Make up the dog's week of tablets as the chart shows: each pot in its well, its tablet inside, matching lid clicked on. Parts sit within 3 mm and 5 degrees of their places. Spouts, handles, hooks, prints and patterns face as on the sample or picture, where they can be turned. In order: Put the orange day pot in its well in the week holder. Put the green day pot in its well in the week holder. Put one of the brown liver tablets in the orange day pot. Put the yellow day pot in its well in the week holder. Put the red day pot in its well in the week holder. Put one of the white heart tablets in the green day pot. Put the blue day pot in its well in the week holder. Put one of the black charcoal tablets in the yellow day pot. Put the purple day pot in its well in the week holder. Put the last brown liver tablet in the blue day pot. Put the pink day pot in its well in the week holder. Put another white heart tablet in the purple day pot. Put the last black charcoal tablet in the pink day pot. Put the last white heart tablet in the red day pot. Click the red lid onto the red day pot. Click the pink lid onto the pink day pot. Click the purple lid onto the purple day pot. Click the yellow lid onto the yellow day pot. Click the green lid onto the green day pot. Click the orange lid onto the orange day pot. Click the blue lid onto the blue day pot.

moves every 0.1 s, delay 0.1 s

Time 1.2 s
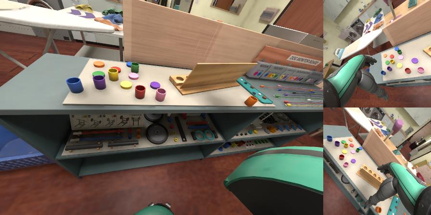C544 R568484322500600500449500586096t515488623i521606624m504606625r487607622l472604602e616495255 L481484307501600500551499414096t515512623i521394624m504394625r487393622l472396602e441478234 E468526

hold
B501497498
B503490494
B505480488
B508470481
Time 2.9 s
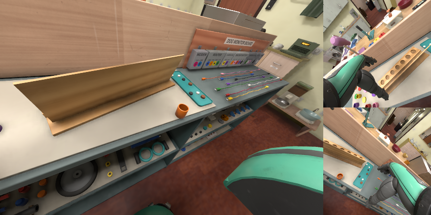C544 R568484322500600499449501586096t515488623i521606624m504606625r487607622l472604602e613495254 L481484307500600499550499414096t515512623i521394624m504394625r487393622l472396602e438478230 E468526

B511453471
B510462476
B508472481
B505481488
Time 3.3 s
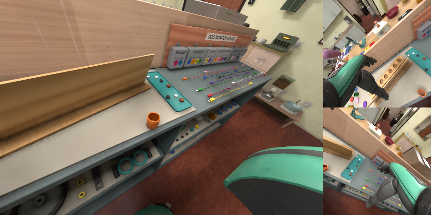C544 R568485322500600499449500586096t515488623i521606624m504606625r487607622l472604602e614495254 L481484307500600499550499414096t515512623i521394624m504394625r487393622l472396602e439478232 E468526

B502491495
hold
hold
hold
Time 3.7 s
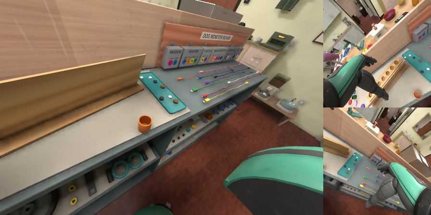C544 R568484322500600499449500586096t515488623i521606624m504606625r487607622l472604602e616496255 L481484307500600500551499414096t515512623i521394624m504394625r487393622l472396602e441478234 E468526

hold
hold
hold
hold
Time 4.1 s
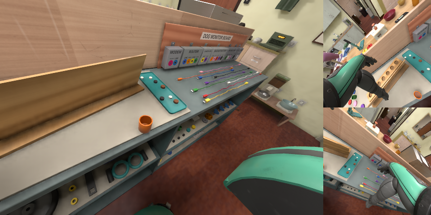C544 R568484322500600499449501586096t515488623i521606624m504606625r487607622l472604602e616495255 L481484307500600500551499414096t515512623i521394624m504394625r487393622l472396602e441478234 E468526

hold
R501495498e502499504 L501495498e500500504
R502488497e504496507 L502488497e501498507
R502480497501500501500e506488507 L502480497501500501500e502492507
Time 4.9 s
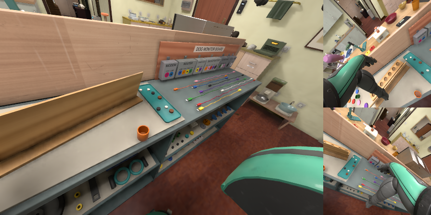C541 R564486327499600501448499586096t515488623i521606624m504606625r487607622l472604602e614502265 L478485311500600501551501414096t515512623i521394624m504394625r487393622l472396602e440487242 E468526

R500479501e505476499 L499480501e504483500
R500480501e505476498 L500480500e504483499
R499478500e504475498 L500479500e506483499
R499479500e503476499 L500480500e506483499
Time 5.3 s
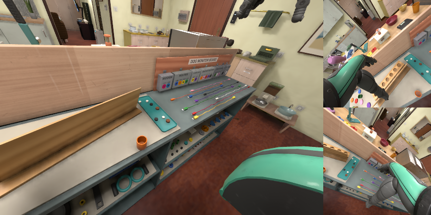C538 R560490333499600500447500585096t515488623i521606624m504606625r487607622l472604602e613504271 L474489317500600501552501415096t515512623i521394624m504394625r487393622l472396602e439493246 E468526

R499480501e503477499 L499481501e506485500
R499481502e503477499 L499481502e506485500
R499480502e503476499 L499481502499500500500e507485501
R499482502e503477500 L499483501e506486501
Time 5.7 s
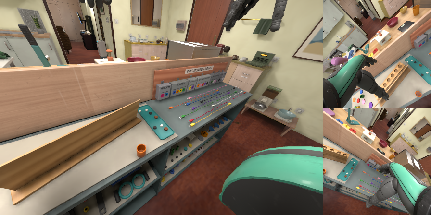C536 R557493339500600500447500585096t515488623i521606624m504606625r487607622l472604602e611505276 L471493322500600501553501415096t515512623i521394624m504394625r487393622l472396602e439498250 E468526

R499487502500500499500e504482501 L499488501e502489501
R498495502e502491503 L499495502
L498500503
R499501501499500500500 L498502502499500499500
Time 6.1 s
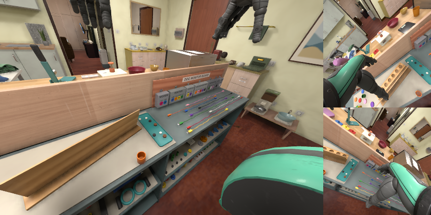C534 R553498344500600500447500585096t515488623i521606624m504606625r487607622l472604602e609507280 L468498326500600500553500415096t515512623i521394624m504394625r487393622l472396602e437502255 E468526

hold
L501498498500500500500
L501498498
E512502
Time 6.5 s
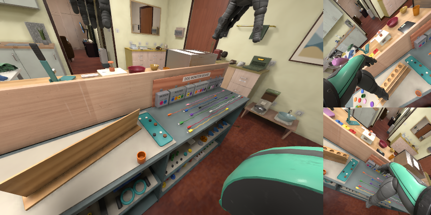C534 R554497343500600499447501585096t515488623i521606624m504606625r487607622l472604602e609507280 L468498326501600499553499415096t515512623i521394624m504394625r487393622l472396602e438502254 E468526

E538506
E573512
E605518
E625522
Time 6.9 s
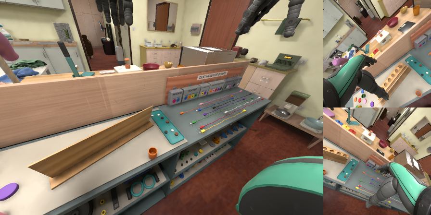C536 R572497333500600499461501592096t515488623i521606624m504606625r487607622l472604602e617506262 L484497330500600499538499408096t515512623i521394624m504394625r487393622l472396602e443501264 E477528

E627522
E610519
E578513
hold
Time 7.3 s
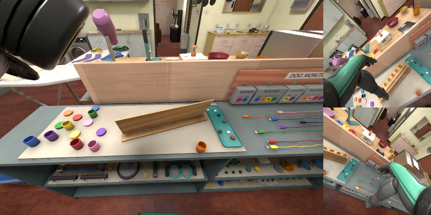C542 R614494287500600499510501600096t515488623i521606624m504606625r487607622l472604602e620503203 L536494326500600499490499400096t515512623i521394624m504394625r487393622l472396602e468499288 E506533

hold
hold
hold
hold
hold
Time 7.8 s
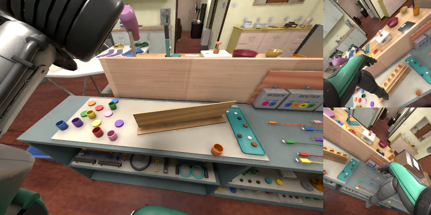C543 R620494276500600499520501598096t515488623i521606624m504606625r487607622l472604602e617503191 L546494322500600499480499402096t515512623i521394624m504394625r487393622l472396602e475499291 E512534

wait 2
Li501500500r500511501l500502501
Li502500500m501500500r500542494l502524507
Li502500500m502500500r502564467l506554496
R500500500 Lr503552448l507562468
Lr502523455l504538454
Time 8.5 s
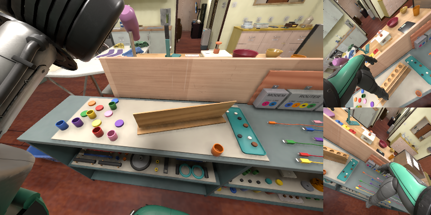C543 R620494276500600499520501598096t515488623i521606624m504606625r487607622l472604602e617503191 L546494322500600499480499402096t515512623i523394624m505394625r488449604l476436606e475499291 E512534

Lr501503476l502512463
Ll500499483
Lr500500497
Lr500500498
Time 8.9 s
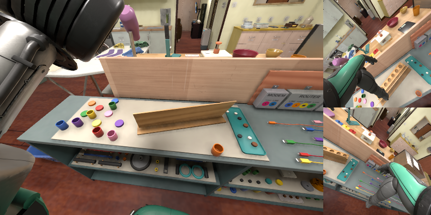C543 R620494276500600499520501598096t515488623i521606624m504606625r487607622l472604602e617503191 L546494322500600499480499402096t515512623i523394624m506394625r490460568l478461561e475499291 E512534

Ri501500500r500489501l500498501
Ri502500500m501500500r500458494l502476507
Rm502500500r502436467l506446496
Ri502500500m502500500r503448447l507438468
Rr502476456l504462454
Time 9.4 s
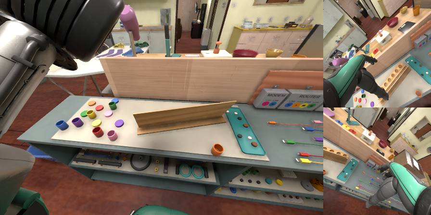C543 R620494276500600499520501598096t515488623i523605624m505606625r488564614l474578609e617503191 L546494322500600499480499402096t515512623i523394624m506394625r490460567l478461560e475499291 E512534

Rl502488462
Rl500500484
Rr500501495l501500494 Li501502501
Rr500500498l500500498 L499501498500501500500t500494501i501509501m500506500
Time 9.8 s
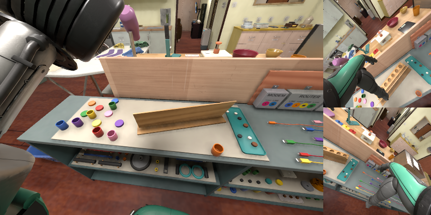C543 R620494276500600499520501598096t515488623i524605624m506606625r490540570l479539562e617503191 L546494322500600499480499402096t515512623i523394624m506394625r490460567l478461560e475499291 E512534

Rr500500498 L497503495500502500500t500489501i500514501m500512500
Rr500500498 L491508502500507500500t500489501i500512500m500512500e480504511
Rr500500498 L483514515500513500500t500487500i500510500m500512500e465506517
L475518526500518500500t500487500i500504500m500512500e454507519
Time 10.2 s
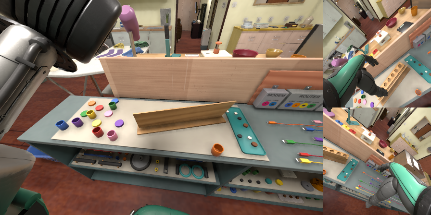C543 R620494276500600499520501598096t515488623i524605624m506606625r490540567l478539560e616503191 L544496322500600500476500403082t515502624i524408626m506404625r490460567l478461560e471500293 E512534

L471521530500520499500t500494500i500505500m500505500e450510518
L471522531500520499500t500495500i500504500m500505500e450509513
L472522531500520500500t499500500i500499500m501500500e459514511
L472522531500520500500t500495500i500501500m500503500r500500499l501500499e468521511
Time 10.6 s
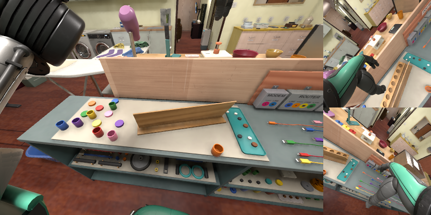C543 R620494276500600499520501598096t515488623i524605624m506606625r490540566l478539560e617503191 L534504333500600500451500413063t515492624i524414626m506414625r490460567l478461560e452503300 E512534

L473522531500520500500t500498500i500502500m500502500e473526510
L472522531500519500500t500496500i500503500e476524508
L473521530500519500500t500501500
L475518527500520500500t500501500
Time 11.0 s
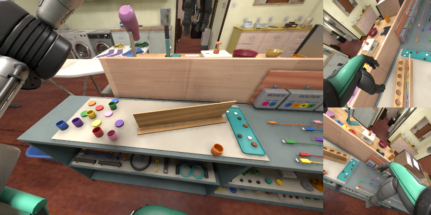C543 R620494276500600499520501598096t515488623i524605624m506606625r490540566l478539560e617503191 L523513345500600500429500430058t515489624i524416626m506416625r490460566l479461559e440512304 E512534

L479514524500520500500
L478512528500517500500
L474512536500512500500
L472510541500508500500
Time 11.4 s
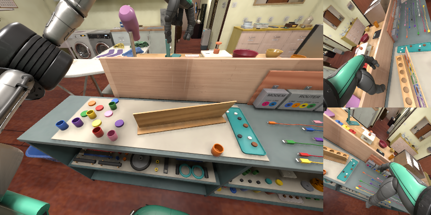C543 R620494276500600499520501598096t515488623i524605624m506606625r490540566l478539560e617503191 L514519357500600500413500451058t515490624i524416626m506416625r490460566l479461559e437519305 E512534

L473506541500506500500
L479502533501505500500
L486500522501503501500
L493499511
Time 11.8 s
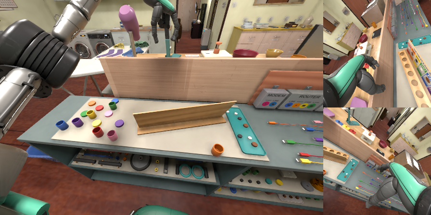C543 R620494276500600499520501598096t515488623i524605624m506606625r490540566l478539560e617503191 L503523373501600499408501460058t515490624i524416626m506416625r490460566l479461559e443517305 E512534

L498499504
L500499501501500500500
hold
hold
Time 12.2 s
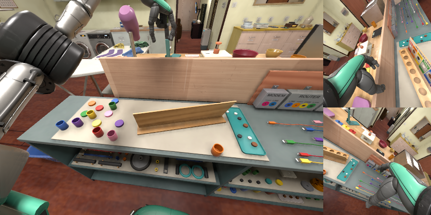C543 R620494276500600499520501598096t515488623i524605624m506606625r490540566l478539560e617503191 L502522376500600500408500461058t515490624i524416626m506416625r490460566l479461559e446515305 E512534

hold
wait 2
L500500499t500499500
R502499500500497500500 L504503494500498500500t500495500i500505500m500505500
R504499500500493500500 L509508487500496500500
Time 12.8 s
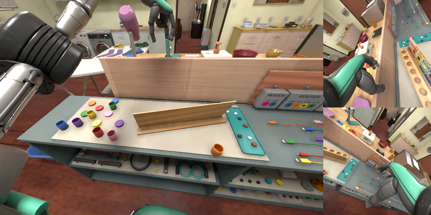C543 R620494276500600499519501598096t515488623i524605624m506606625r490540566l478539560e617503191 L502522376500600500408500461058t515489624i524416626m506417625r490460566l479461559e445515305 E512534

R507500501501488500500 L516514476500492500500i500505500m500505500
R509500501501483500500 L523520466500488500500t500497500i500501500m500502500e471521502
R511500501500481500500 L527523460500486500500t500492499i500503499m500504499r500500498l500500498e473519499
R511500501500480500500 L529524457500486499500t500499500i500502500m500501500r500500501l500500501e481514499
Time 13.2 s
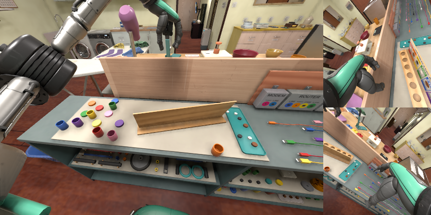C543 R623494276500600500501500600096t515488623i524605624m506606625r490540566l478539560e618505193 L509529365500600501414500449048t515484624i524422626m506422625r490460566l479461559e436523306 E512534

R511500501500480500500 L529524457499486499500i500501500r500500501l500500501e488511499
R511500501500480500500 L529525457499486499500i500499500m500498500
R511499502500480500500 L529524458499486500500i500499500
R511499502501480499500 L529524458500486500500t500501500
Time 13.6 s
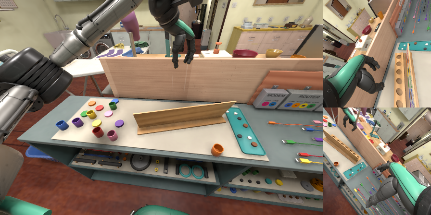C543 R628494277500600500473500596096t515488623i524605624m506606625r490540566l478539560e618504197 L520539348500600501426501433046t515483624i524423625m506422625r490460566l479461560e430528306 E512534

R510500501501481499500 L529524458500486500500
R508500501500484500500 L528524457499485500500
R506499501500488500500 L528524457499485500500
R504500501500493500500 L528524458500486500500
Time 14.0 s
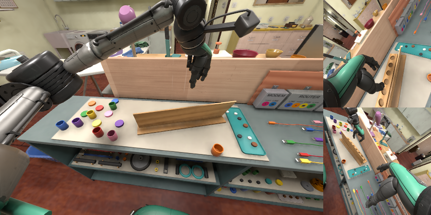C543 R631494277500600500450500587096t515488623i524605624m506606625r490540566l478539560e618501202 L532549330500600500441500419047t515484624i524422625m506422625r490460566l479461560e435529307 E512534

R502500500500496500500 L528524458500486500500e533499502
L529524458500485500500e538498500
L528524458500485500500e542500498
L528524458500486500500e543496495
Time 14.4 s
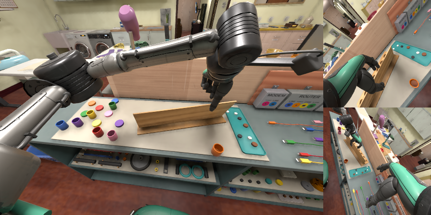C543 R632494277500600500445500584096t515488623i524605624m506606625r490540566l478539560e617499204 L543559314500600501459501409047t515484624i524422625m506422625r490460566l479461560e448529307 E512534

L525522461499487500500e541490492
L522518467500489499500e536485490
L516513476500492499500e527488491
L510509485500495500500e517493494
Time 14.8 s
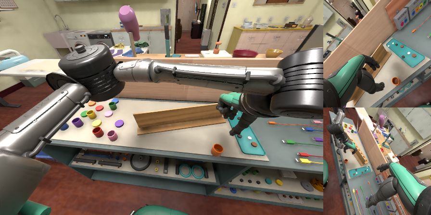C543 R632494277500600500446500584096t515488623i524605624m506606625r490540566l478539560e617499204 L553568299500600501475501403047t515484624i524422625m506422625r490460566l479461560e465526305 E512534

R499499500 L504504493499497500500e507495497
hold
hold
hold
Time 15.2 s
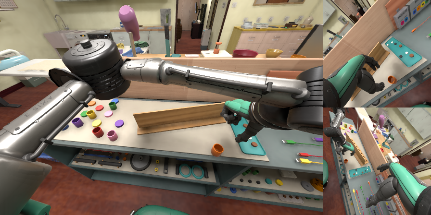C543 R632494277500600500446500584096t515488623i524605624m506606625r490540566l478539560e617499204 L555570296500600500479500402047t515484624i524422625m506422625r490460566l479461560e469524303 E512534

hold
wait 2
L500507501
L499516502
L499531503
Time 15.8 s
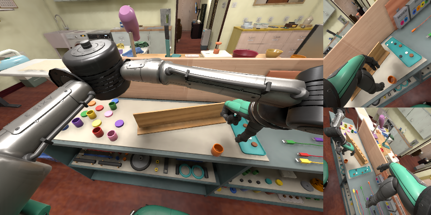C543 R632494277500600500446500584096t515488623i524605624m506606625r490540566l478539560e617499204 L555571296500600500479500402047t515484624i524422625m506422625r490460566l479461560e469524303 E512534

L498541504
L498544503
L498538503e500515501
L499528502
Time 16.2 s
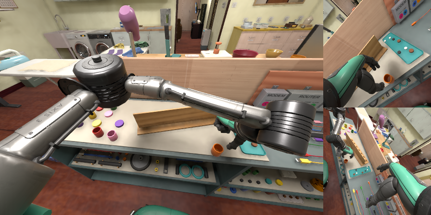C543 R632494277500600500446500584096t515488623i524605624m506606625r490540566l478539560e617499204 L554585297500600500479500402047t515484624i524422625m506422625r490460566l479461560e469531304 E512534

L499518502501500500500
L499508501
hold
hold
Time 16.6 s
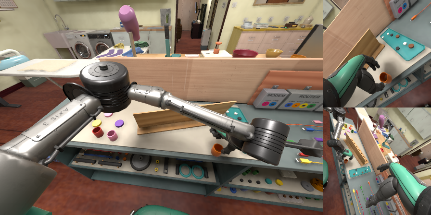C543 R632494277500600500446500584096t515488623i524605624m506606625r490540566l478539560e617499204 L554594298500600500479500402047t515484624i524422625m506422625r490460566l479461560e469534304 E512534

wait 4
L500506500
L500513500
L500520499
L500522499t500497500i500503500m500502500
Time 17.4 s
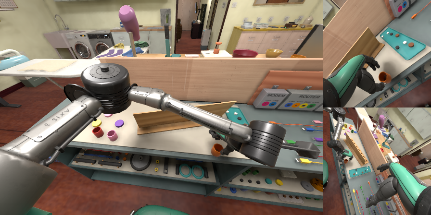C543 R632494277500600500446500584096t515488623i524605624m506606625r490540566l478539560e617499204 L554596298500600500479500402047t515484624i524422625m506422625r490460566l479461560e469536304 E512534

L500519499t500495500i500505500m500504500
L499513500i500505500m500504500
L499506500t500496500i500505500m500504500
Lt500496500i500505500m500504500e499505500
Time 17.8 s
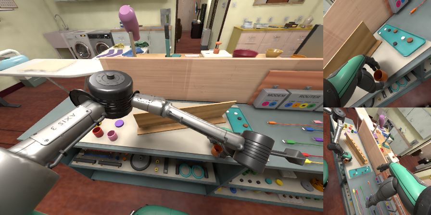C543 R632494277500600500446500584096t515488623i524605624m506606625r490540566l478539560e617499204 L554604298500600500479500402040t515480624i524427625m506425625r490460566l479461560e470540303 E512534

Lt500496500i500505500m500504500
Lt500501500i500501500m500504500
Lm500504500
L500498500t501496499i500502499m501500500
